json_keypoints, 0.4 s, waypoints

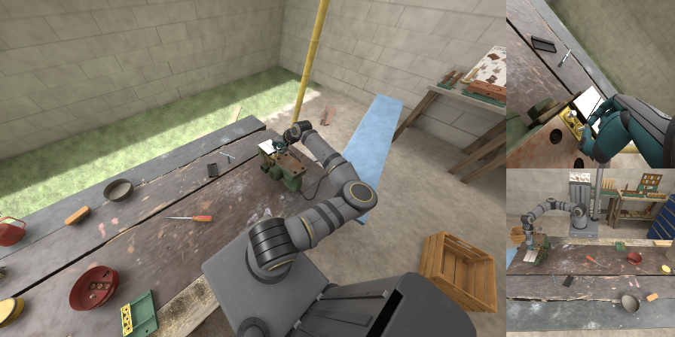R 388 -358 947, -6 -4 -100, 100 0 -6, 2, tips 15 28 90, 15 47 92, 6 37 56. Base. Head -38 52. Camera -2 111 1560, 49 -39 -78, -62 -78 0
{"arm": {"points": [395.8, -353.2, 1066.4, 377.1, -358.5, 947.4, 399.1, -358.4, 946.0], "thumb": [14.7, 27.8, 90.2], "index": [15.4, 47.5, 91.8], "middle": [5.7, 37.3, 56.1]}, "base": [0.0, 0.0, 0.000], "head": [-0.669, 0.899]}

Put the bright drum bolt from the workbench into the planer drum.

{"arm": {"points": [392.6, -337.4, 1066.2, 375.5, -354.7, 948.3, 395.4, -354.4, 947.0], "thumb": [15.0, 31.5, 88.4], "index": [16.4, 45.2, 90.2], "middle": [5.7, 36.4, 56.9]}, "head": [-0.653, 0.899]}
